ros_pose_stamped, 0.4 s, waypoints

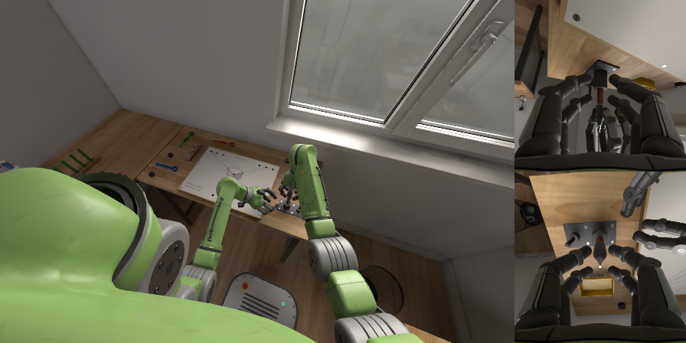R 517 28 109, -1 1 -100, 2 100 1, 23, tips 18 -20 147, 18 20 147, -18 20 146, -18 -20 147. L 459 93 75, 36 -61 -71, 86 51 0, 24, tips 18 20 146, 18 -20 146, -18 -20 146, -18 20 146. Base. Camera 102 28 804, 55 21 -81, 36 -93 0
right_pose: {position: {x: 0.5171, y: 0.0277, z: 0.1095}, orientation: {x: -0.011, y: -1.000, z: -0.003, w: 0.003}}
right_gripper: {position: 0.0235}
right_thumb: {thumb_x: 0.0179, thumb_y: -0.0196, thumb_z: 0.1468}
right_index: {index_x: 0.0184, index_y: 0.0198, index_z: 0.1467}
right_middle: {middle_x: -0.0184, middle_y: 0.0199, middle_z: 0.1465}
right_ring: {ring_x: -0.0184, ring_y: -0.0199, ring_z: 0.1465}
left_pose: {position: {x: 0.4594, y: 0.0933, z: 0.0753}, orientation: {x: 0.458, y: 0.803, z: -0.188, w: 0.332}}
left_gripper: {position: 0.0237}
left_thumb: {thumb_x: 0.0184, thumb_y: 0.0196, thumb_z: 0.1463}
left_index: {index_x: 0.0184, index_y: -0.0201, index_z: 0.1462}
left_middle: {middle_x: -0.0184, middle_y: -0.0201, middle_z: 0.1462}
left_ring: {ring_x: -0.0184, ring_y: 0.0201, ring_z: 0.1462}
base: {forward: 0.0000, left: 0.0000, turn_left: 0.000}

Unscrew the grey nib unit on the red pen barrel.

right_pose: {position: {x: 0.5089, y: 0.0137, z: 0.1106}, orientation: {x: -0.471, y: -0.882, z: 0.000, w: 0.001}}
right_gripper: {position: 0.0232}
right_thumb: {thumb_x: 0.0179, thumb_y: -0.0190, thumb_z: 0.1465}
right_index: {index_x: 0.0184, index_y: 0.0195, index_z: 0.1468}
right_middle: {middle_x: -0.0184, middle_y: 0.0193, middle_z: 0.1466}
right_ring: {ring_x: -0.0184, ring_y: -0.0193, ring_z: 0.1466}
left_pose: {position: {x: 0.4593, y: 0.0934, z: 0.0754}, orientation: {x: 0.458, y: 0.803, z: -0.188, w: 0.332}}
left_gripper: {position: 0.0240}
left_thumb: {thumb_x: 0.0184, thumb_y: 0.0198, thumb_z: 0.1464}
left_index: {index_x: 0.0184, index_y: -0.0204, index_z: 0.1463}
left_middle: {middle_x: -0.0184, middle_y: -0.0204, middle_z: 0.1463}
left_ring: {ring_x: -0.0184, ring_y: 0.0204, ring_z: 0.1463}
